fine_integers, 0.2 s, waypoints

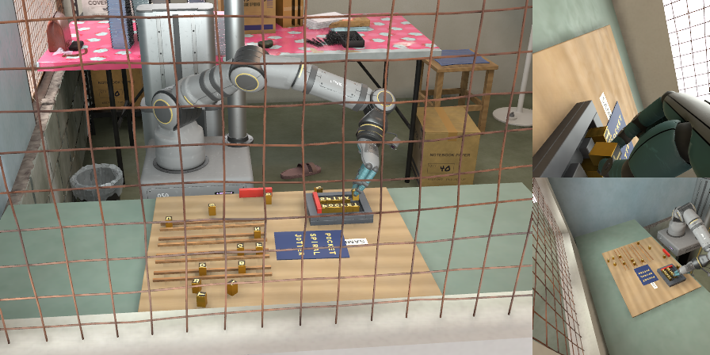R 375 410 66, 16 -46 -87, 98 -1 19, 4, tips 13 27 104, 13 51 105, 5 38 53. Base. Camera 1624 114 743, -89 7 -45, 8 100 -1
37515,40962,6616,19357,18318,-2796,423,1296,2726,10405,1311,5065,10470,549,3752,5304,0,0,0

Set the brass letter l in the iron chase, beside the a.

37418,40984,5901,19357,18321,-2790,0,1452,4020,10000,1493,3915,10054,547,3754,5294,-4,2,0
